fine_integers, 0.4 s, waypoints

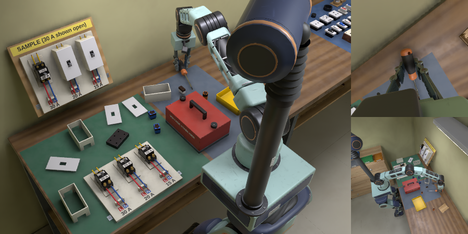R 686 -236 828, 10 -4 -99, -33 -94 1, 32. Base. Camera -399 664 1920, 55 -44 -71, -62 -79 1
68646,-23595,82819,30666,-5274,1697,3173,0,0,0

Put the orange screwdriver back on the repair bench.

68723,-23658,82419,30618,-5266,1818,5495,6,-1,0
